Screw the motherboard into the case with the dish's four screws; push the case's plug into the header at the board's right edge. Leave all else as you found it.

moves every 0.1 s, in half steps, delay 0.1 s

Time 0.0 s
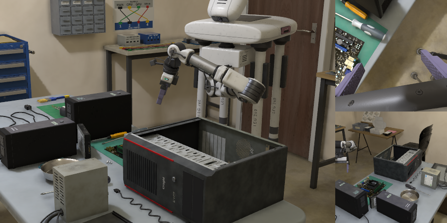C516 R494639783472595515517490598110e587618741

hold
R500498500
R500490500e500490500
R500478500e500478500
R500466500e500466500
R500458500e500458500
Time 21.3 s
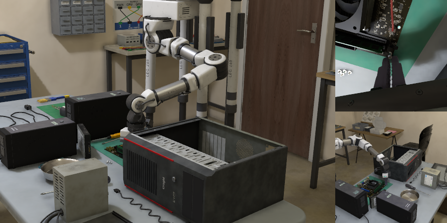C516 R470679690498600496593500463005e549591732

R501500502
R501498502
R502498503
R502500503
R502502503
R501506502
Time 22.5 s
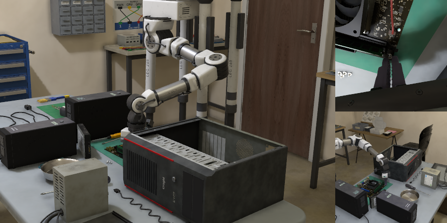C516 R471679691498600496593500463005e549591732

hold
R500500500
hold
hold
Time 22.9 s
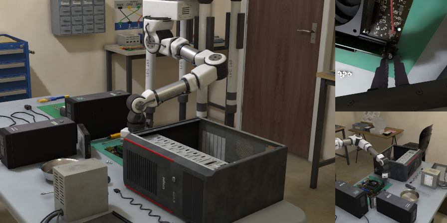C516 R471679691498600496593500463012e549591732

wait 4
R499484498e500498500
R493466495e502490499
R475448489492500502500
R451444482485500506500
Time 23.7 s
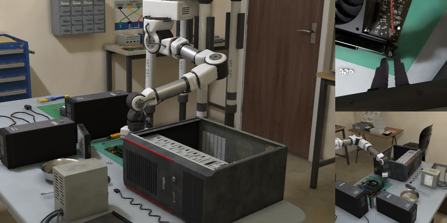C516 R470675690498600496593500463012e549589732

R424452477475498510500
R405464472470496513500
R394474469470496513500e449518467
R393480467475498512500
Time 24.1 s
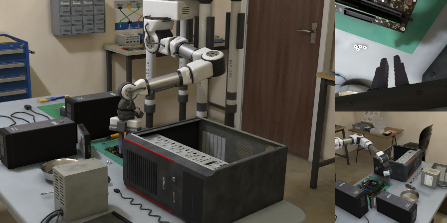C516 R455666686492597479594500465012e542589726

R393486467484498512500
R393492467492498509500
R393500467500496504500
R393506467507496500500
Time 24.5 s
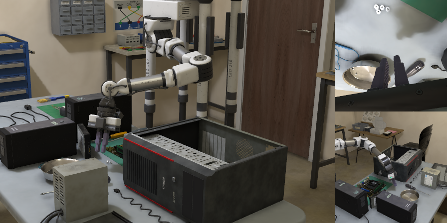C516 R433664679486594469594503466012e526592718

R394514469517496497500e379516466
R397518469523498491500e367514473
R402522471528498488500
R410520471527498487500
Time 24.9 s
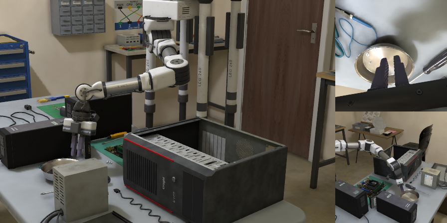C516 R413667673491598481595503469012e500594712

R428520479524498489500
R448514486517498493500
R474506492510498497500
R493502495502500499500
